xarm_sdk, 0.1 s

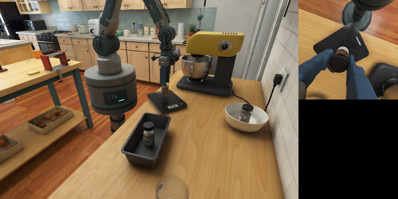R 299 287 121, 1 0 -100, -73 68 -1, 42. Camera 1089 -58 491, -83 25 -50, 31 95 -3
arm.set_servo_cartesian([298.7, 286.9, 121.3, -179.6, 0.6, -132.7])
arm.set_gripper_position(393)

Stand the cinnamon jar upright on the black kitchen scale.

arm.set_servo_cartesian([297.8, 287.8, 119.6, -179.7, 0.4, -132.8])
arm.set_gripper_position(301)
